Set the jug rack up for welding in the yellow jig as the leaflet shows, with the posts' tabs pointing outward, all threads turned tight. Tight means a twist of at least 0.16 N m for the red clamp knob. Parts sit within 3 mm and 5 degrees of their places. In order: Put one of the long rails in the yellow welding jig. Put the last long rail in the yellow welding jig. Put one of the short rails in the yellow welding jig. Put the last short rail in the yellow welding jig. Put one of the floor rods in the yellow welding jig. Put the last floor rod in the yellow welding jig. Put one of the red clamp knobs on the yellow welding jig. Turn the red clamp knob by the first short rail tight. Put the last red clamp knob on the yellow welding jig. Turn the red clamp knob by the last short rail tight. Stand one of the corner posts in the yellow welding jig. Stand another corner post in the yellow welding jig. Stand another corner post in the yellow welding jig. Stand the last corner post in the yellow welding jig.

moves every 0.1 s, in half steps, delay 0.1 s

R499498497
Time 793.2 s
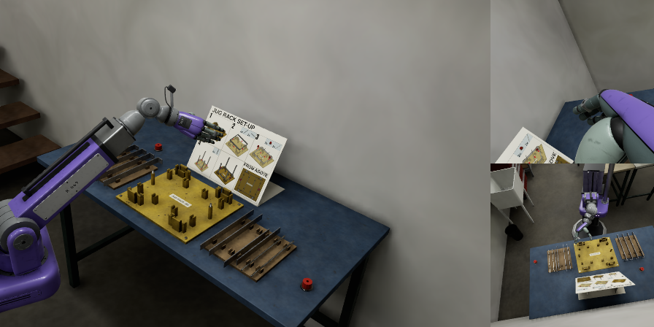C530 R484681626553546572578506438093t515490622i521603619m504605623r487605619l472601598e418673593

R499496497
R501488498e500488500
R501478498e500478500
R499466497e500468500
R499458497e500460500
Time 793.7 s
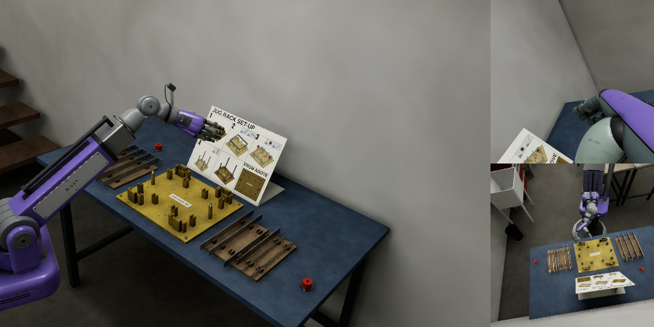C530 R484679626553546572579506438093t515490622i521603619m504605623r487605619l472601598e418671593

R499448497e500450500
R501440498e502442501
R499434497e502438501
R499442497e500444500
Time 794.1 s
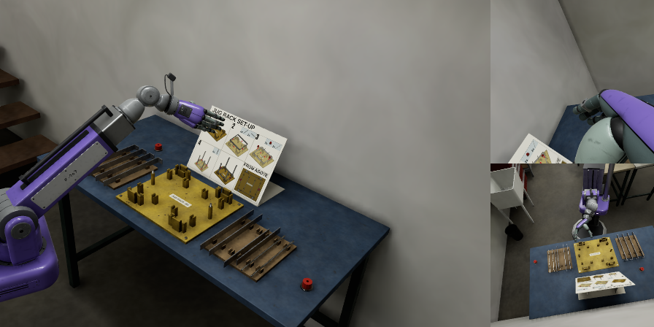C530 R484669626553546572579506438093t515490622i521603619m504605623r487605619l472601598e418661593

R499446497e500448500
R501450498e499450502
R501448498e502450501
R499450497e500452500
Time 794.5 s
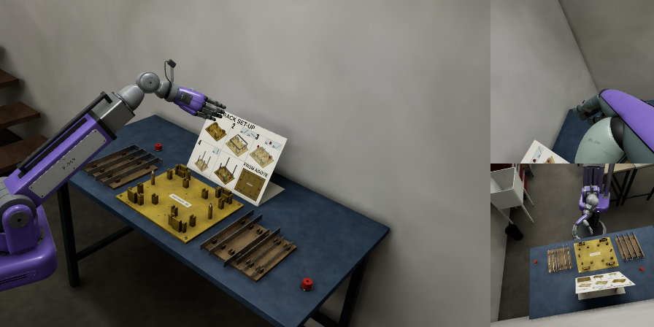C530 R484658626553546572579506438093t515490622i521603619m504605623r487605619l472601598e418651593

R499448497e500450500
R499448497e500450500
R501450498e501450498
R499452497e500454500
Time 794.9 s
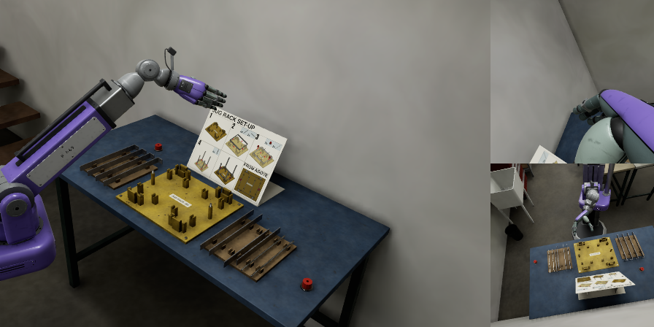C530 R484648626553546572579506438093t515490622i521603619m504605623r487605619l472601598e418640593

R499454497e500456500
R499450497e500452500
R501448498e503450499
R502448496e502450501
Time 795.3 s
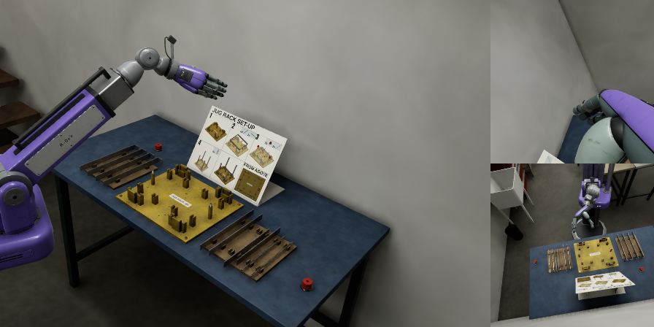C530 R484639626553546572579506438093t515490622i521603619m504605623r487605619l472601598e418631593

R500452496e500452500
R499456497e498456499
R499462497e497462501
R499472497e500474500
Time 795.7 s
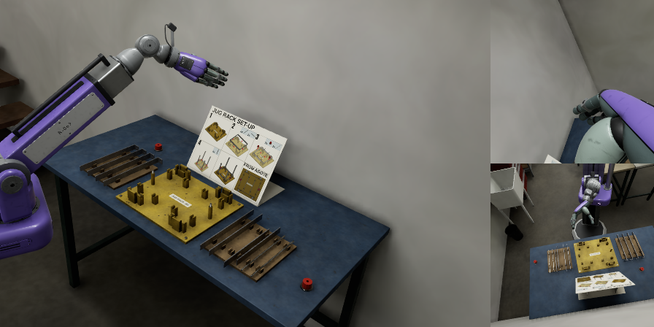C530 R484629626553546572578506438093t515490622i521603619m504605623r487605619l472601598e418622593

R499484497
hold
hold
B498500500
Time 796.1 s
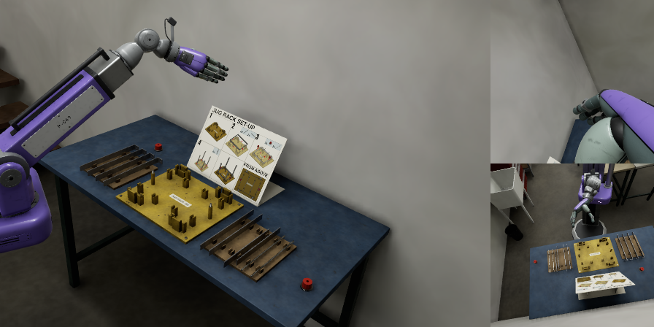C530 R484626626553546572579506438093t515490622i521603619m504605623r487605619l472601598e418618593

B489501500
B474503500
B462505500
B460506500
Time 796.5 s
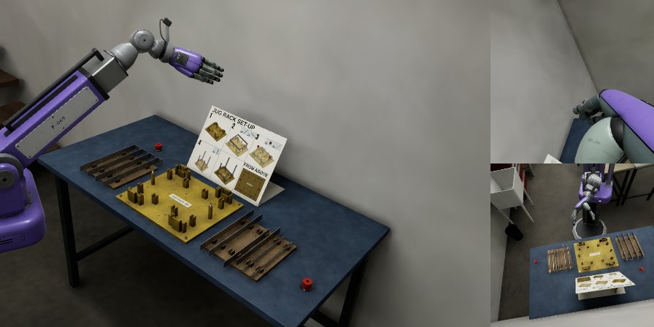C530 R478626623552546572579506438093t515490622i521603619m504605623r487605619l472601598e413618590

B468504500
R508502502 B484502500
hold
hold
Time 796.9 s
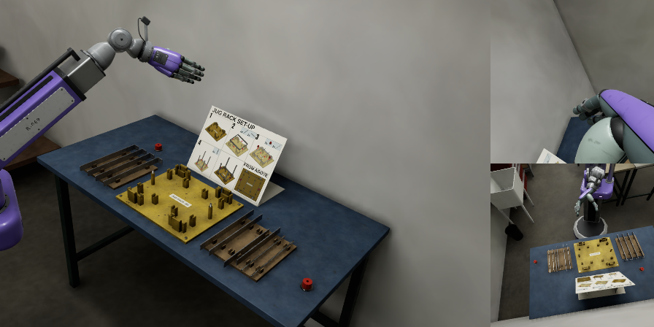C530 R466625618553546572578506438093t515490622i521603619m504605623r487605619l472601598e401618586

hold
hold
R509526491497500503500t500501500i500499500m500499500r500499500l500499500
R522558486490500507500t500504500i500496501m500496500r500496500l500497502
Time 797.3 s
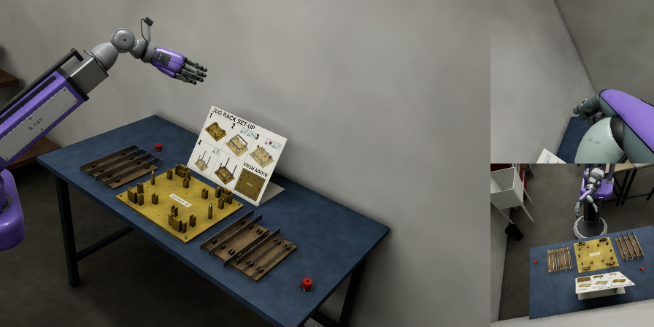C530 R467626619553546572579506438093t515490622i521603619m504605623r487605619l472601598e401618586

R533588480487500509500t500508500i500493502m500492500r500492500l500495503
R537600477484500510500t500510500i500491503m500490500r500490500l500493504
R540610476483500512500t500511500m500489500r500489500l500493503
R540608476483502512500t500511500i500494502m500489500r500489500l501493503
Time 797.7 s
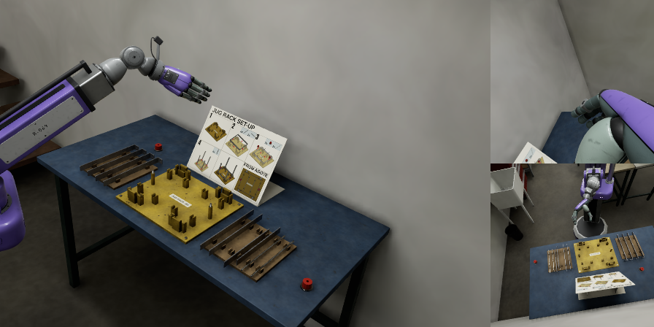C530 R473645616549556567578505438082t515499622i521595621m504596623r488596620l472595602e406628585

R540606476483502512500t500511500i500493501m500488500r500489500l501492503
R540608476482500511500t500510500i500491501m500488500r500489500l501493502
R540608475482500511500t500507500i500490501m500488500r500489500l500492502
R540608476482500511500t500506500i500490500m500489500r500489500l500492502
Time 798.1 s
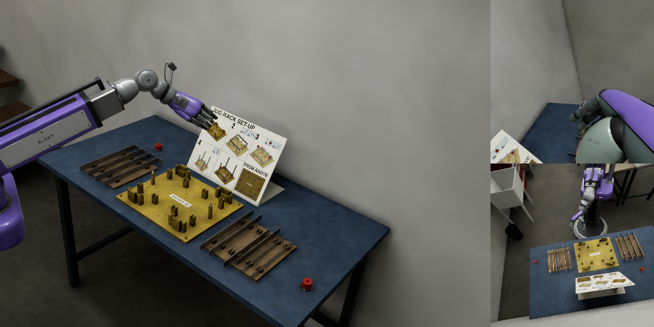C530 R481667611545567560578504437057t515512622i521586623m504582623r488583620l473586605e415641584

R540608476483500512500t500505500i500489500m500489500r500489500
R540610476483500512500t500505500i500491500m500489500r500489500l500495501
R540610476483502512500t500506500i500491500m500495500r500494500l500494501
R540608476482502511500t500507500i500494500m500495500r500495500l500491501
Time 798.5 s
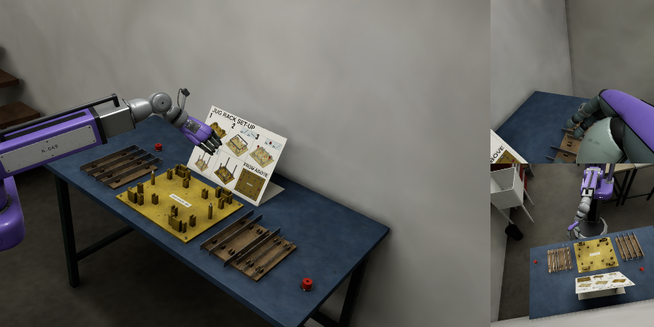C530 R489690607539576552578503437038t515518622i521574623m504568623r488569620l472578607e424656584

R540608476482500511500t500508500i500493500l500490501
R540608476483500512500i500495500
R540608476484500510500t500505500i500496500
R539608478484500510500t500502500i500497500
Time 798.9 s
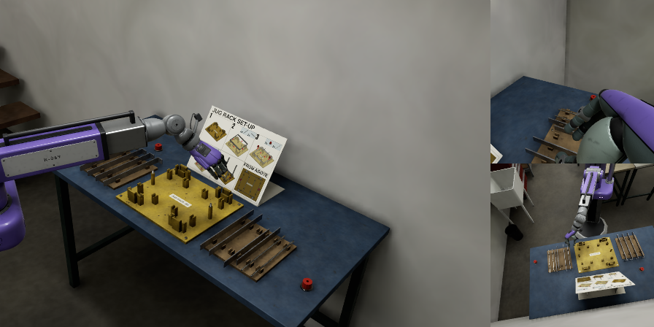C530 R497712602533585542577502437025t515526622i521566623m504565623r488566620l472568608e434671584

R539610478483500512500t500506498i500496499m500498499
R536610479483500512500t500503500i500500499m500500499
R533608480485500509500i500501500m500501500
R527602484488500508500
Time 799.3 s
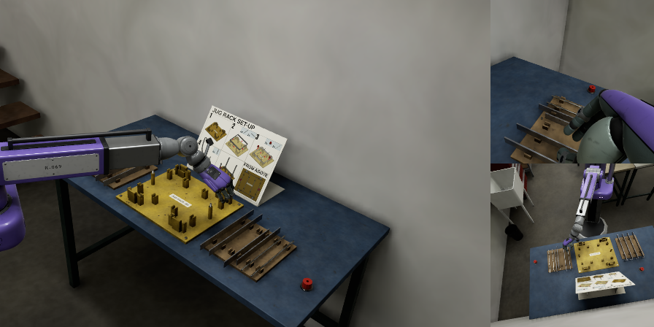C530 R505735598526591533577501437019t515530622i521563622m504564622r488566620l472568608e444686585

R516584490493500506500
R507562494497500503500
R502534496
hold
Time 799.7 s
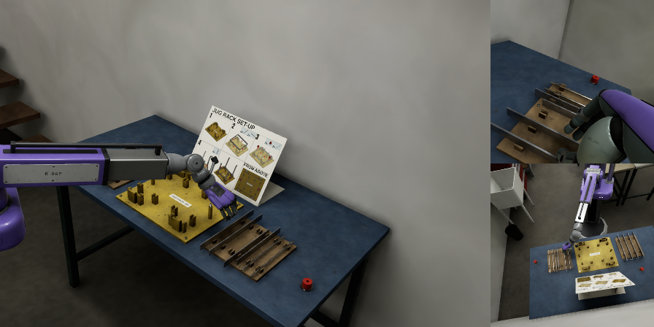C530 R508751596523593528578500437020t515530622i521565623m504566623r488566620l472568608e450700586

hold
hold
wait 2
R498494499
hold
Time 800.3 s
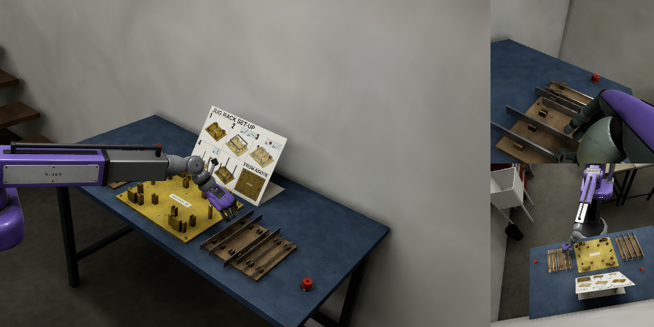C530 R508752596523593528578500437020t515530622i521565623m504566623r488566620l472568608e450702586

hold
R499498497
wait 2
R498516499
R496532498503500499500
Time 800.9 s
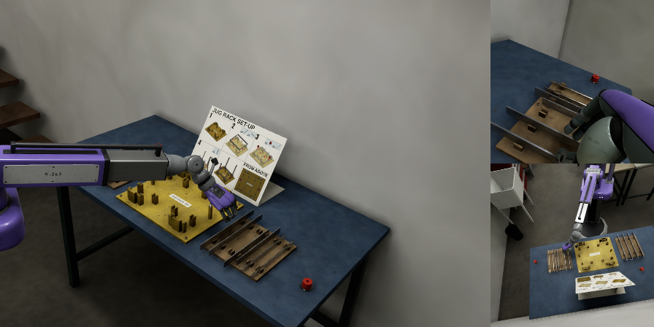C530 R508751596523593528578500437020t515530622i521565623m504566623r488566620l472568608e450702586

R496542498503500497500
R496544498
R498544499501502498500
R498544499t500503500i500498500m500498500r500497500l500503500
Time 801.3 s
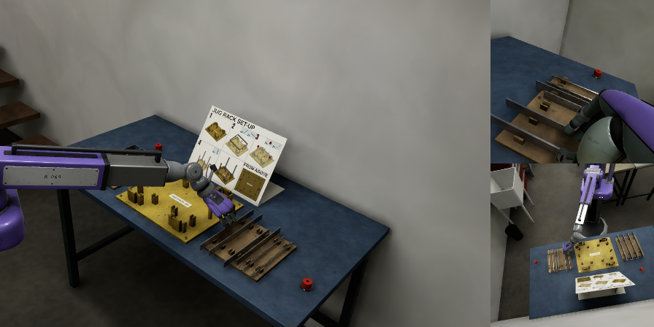C530 R508759596524592530577500437020t515530622i521565623m504566623r488566620l472568608e450708585

R499542497t500506499i500495499m500495500r500494500l500499500
R499536497t500506500m500495500r500494500l500499500
R499524497t500505500i500496499m500495500r500494500l500499500
Rt500503500i500499500m500496500
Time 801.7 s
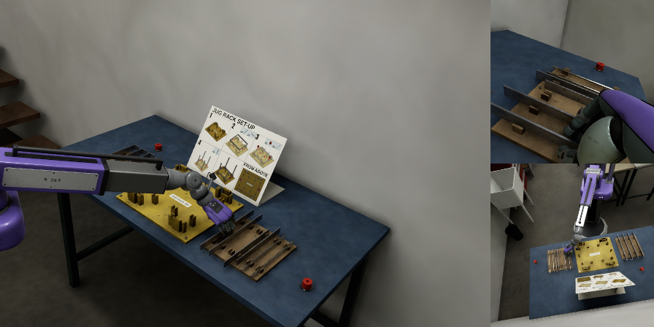C530 R508768596525592530577500436012t515535622i521561622m504562623r488561620l472568608e450716586

Rm500497500l500498500
Rl501500500
Ri500499500
Rt500502500i500497499m500497500l500497500
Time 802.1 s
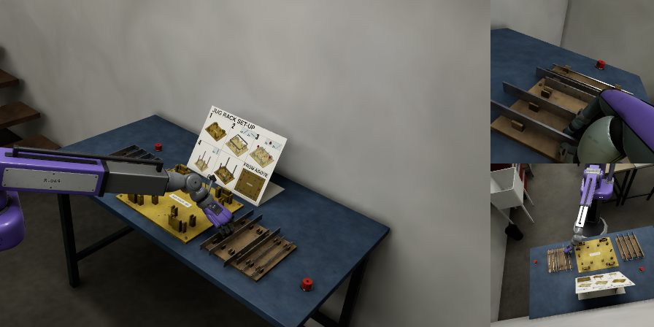C530 R508769596525592530577500436006t515537622i521560622m504558623r488558620l472567608e450717586

Rt499504500i500496499m500495500l500501500
Rm500495500l500502500
Rt500504500i500502501m500500499l500500499
Rt500499500m500500499l500502500
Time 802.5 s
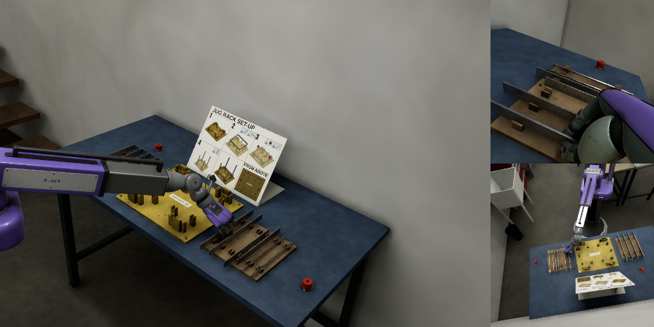C530 R508769596525592530577500436001t515540622i521557621m504556624r488557620l473567608e450717586

Ri500501501l500501500
Ri500497499l500498500
Ri500495499l500499500
hold
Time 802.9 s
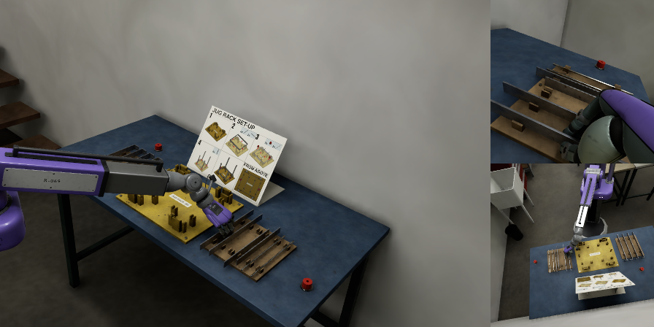C530 R508769596525592530577500436003t515539622i521558622m504557623r488557620l473568608e450717586

Rt501503499i500503501r500498499l500499500
Rt501511495i499499500m500496498r500497499l500495500
Rt502518491i499495498m500494497l500491500
Rt502518491i499492498m501493497r500497499l500490499
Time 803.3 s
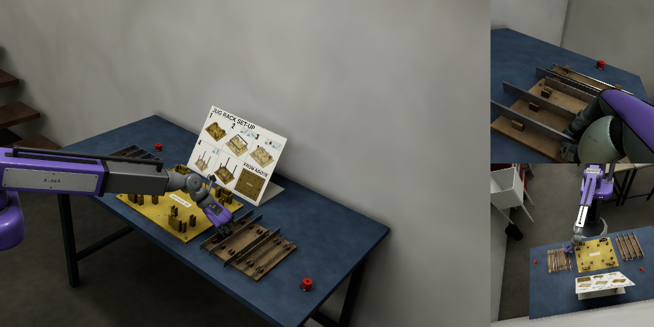C530 R508769596525592530577500436001t515541621i521557622m504557623r487557620l472565608e450717586

Ri500491497m501492496r501496498l500492499
R498480499t502515493
R498454499l501502500
R497434505500494500500t502516493r500497499l501502500
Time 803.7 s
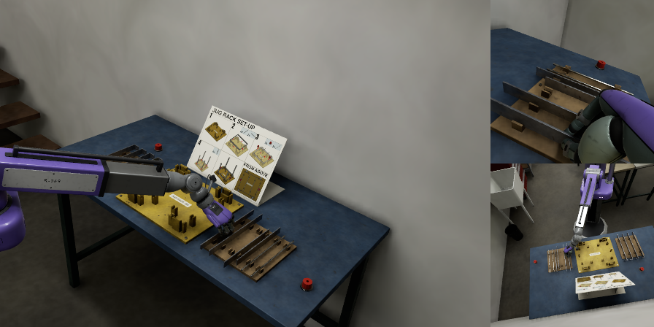C530 R508768596524592530577500436000t515543620i521557621m504556623r488556619l472556607e450717586

R494432517503484499500m500494497r500499500
R492440532503474499500
R488450545503466499500i499489497m500494498l500502500
R485458552501460498500
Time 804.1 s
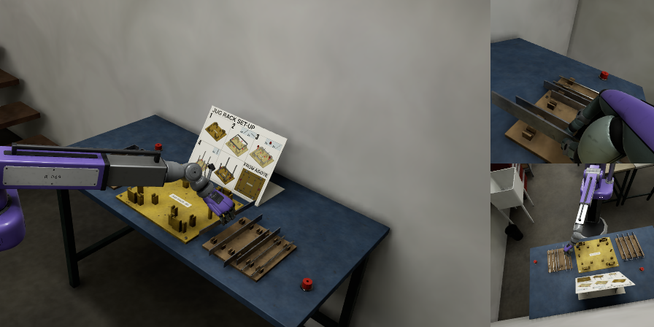C530 R507756599522592532583500444000t516544620i521558622m504555622r488554619l473558607e449706585

R483468556501458498500
R480472557501458498500
R480476557503460499500i500490497r500499500l500502500
R479480556503460499500
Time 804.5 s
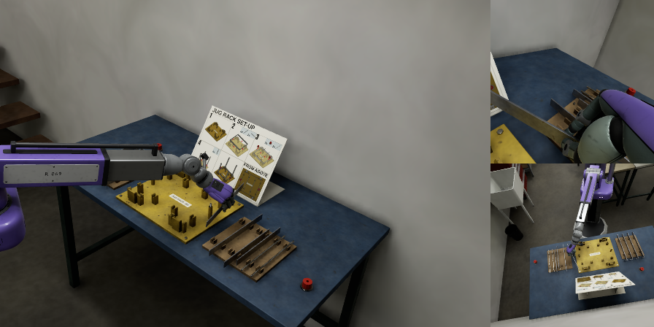C530 R503750611513592537595500469000t516543621i521557622m504555623r488555619l473560607e447701587

R477484555501458498500
R476486557501458498500
R475488559500460500500t501515493r500498499l499502500
R474492561500458500500
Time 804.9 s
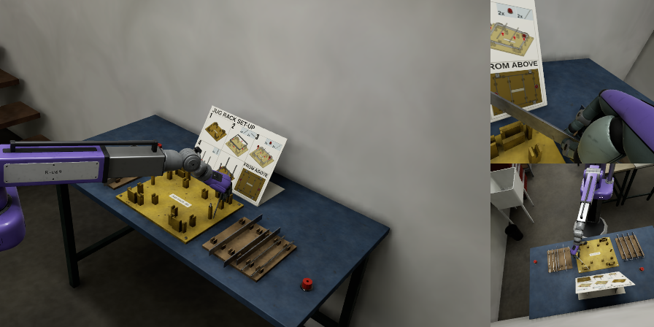C530 R499747623503592539600499496000t516543621i521557622m504555623r488555619l473562607e447699589

R474494561501458498500
R474496561501458498500
R474496561500460500500
R472498560500460500500
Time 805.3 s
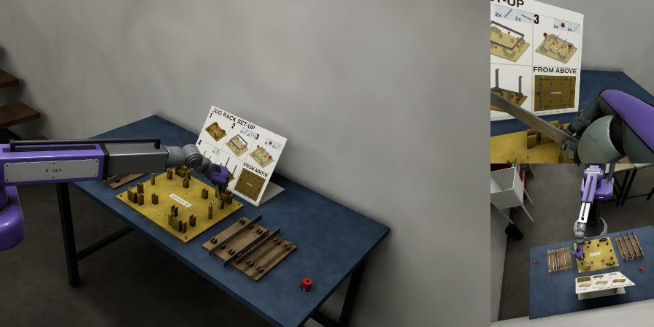C530 R493746635492592538597498524000t516543621i521557622m504555623r488554619l472564607e449698594

R472500560501458498500
R472502560501458498500
R473504558503460499500
R472504560502460501500
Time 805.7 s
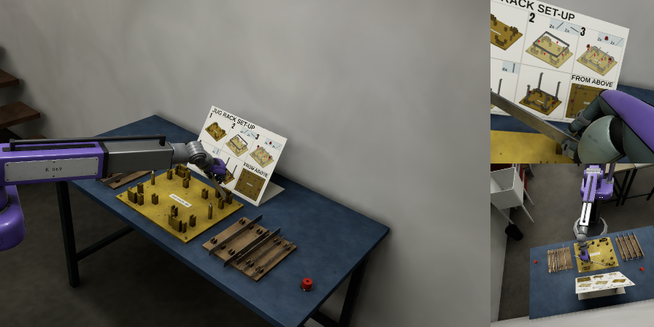C530 R488747647483592534587497550000t516543621i521557622m504555623r488554619l472564607e452699601

R472504560503460499500
R473506558503460499500t500515493l500501500
R475510555503462499500
R480516544502468501500
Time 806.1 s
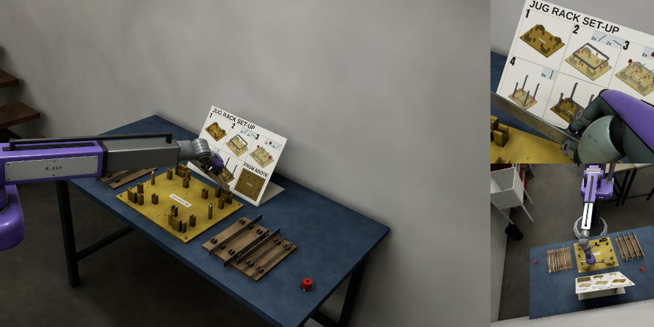C530 R482748660475592529569496572000t516543621i521557622m504555623r488554619l472564607e457701609

R485522528502476501500
R491520514500486500500
hold
hold
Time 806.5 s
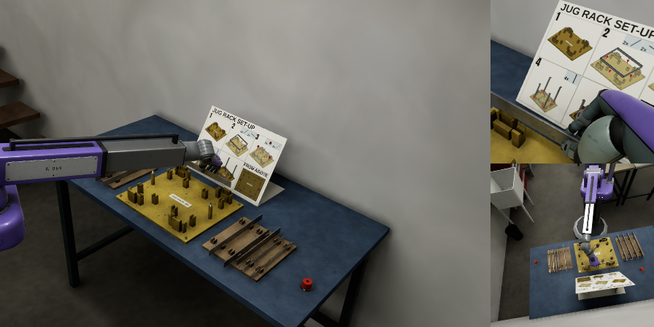C530 R479752666470592525556496583000t516543621i521557622m504555623r488554619l472565607e460705615

hold
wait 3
R500498496
hold
hold
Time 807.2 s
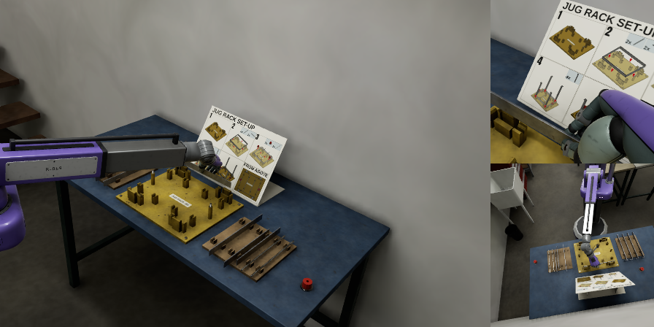C530 R479753666470592525556496583000t516543621i521557622m504555623r488554619l472565607e460705615

Rt499515493l500501500
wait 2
R499500497505500498500
R500504496508500497500
R499508493508500497500
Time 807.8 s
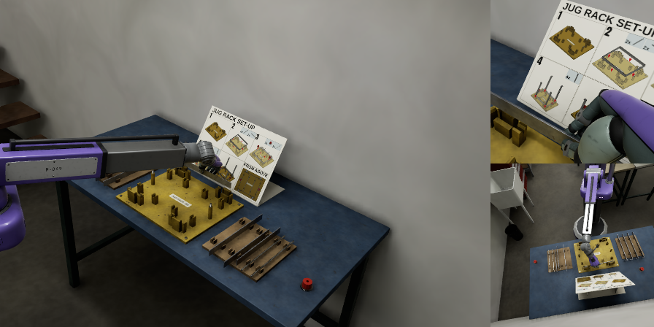C530 R479754666471592526555494583000t515543621i521557622m504555623r488554619l472566607e460706615

R499508493506500496500
R498508495505500498500
R497508497505500498500
R499508497
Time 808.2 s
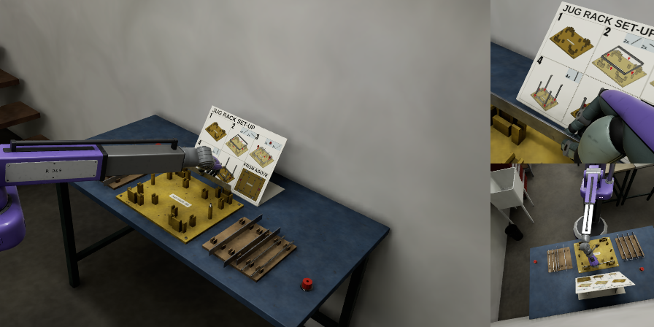C530 R479756666472591530555490583000t515543621i521557622m504555623r488554619l472566607e459709612

R499508497
R499508497
R499508497
R500508500
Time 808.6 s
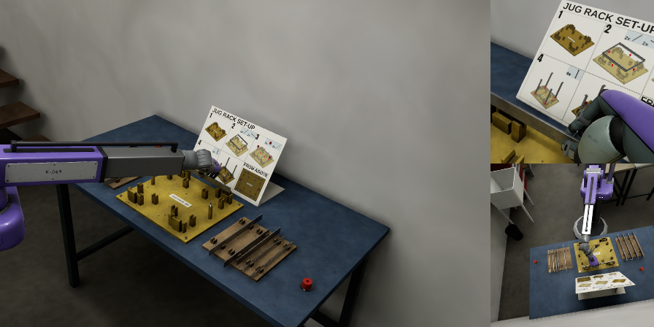C530 R479758666473591531555489583000t515543621i521557622m504555623r488554619l472566607e459712612

R502508501
R500506500
R501508498
R501508498t499514494r500498499l500501500
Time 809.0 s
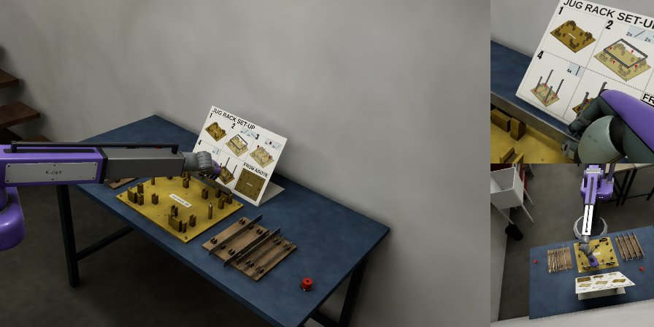C530 R479760666473591531555489582000t515543621i521557622m504555623r488554619l472566607e460713612

R501508498
R498508499
R499508497
hold
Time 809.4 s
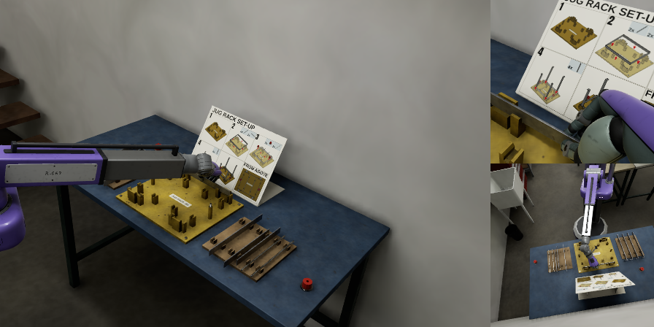C530 R479763666473591531555489582000t515542621i521556621m504555623r487553618l472566607e460716612

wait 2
Rt499511495i499493498m501496498r500499500
Rt500504498i500498499m500499499r500499500
Rt500499500i500501500m500501500r500501500
Rl500501500
R498498499t500499500i500501500m500501500r500501500l500502500
